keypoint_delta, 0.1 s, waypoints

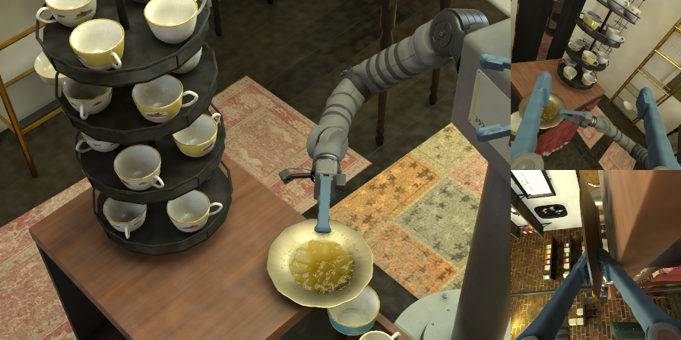R 53 1454 1108, -10 1 -100, -6 100 2, 2. L 325 1016 1043, -95 19 24, 17 -32 93, 124. Camera 1480, -5 75 66, 100 6 0

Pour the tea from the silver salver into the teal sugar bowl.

R500493500500507500500498501 L500500500
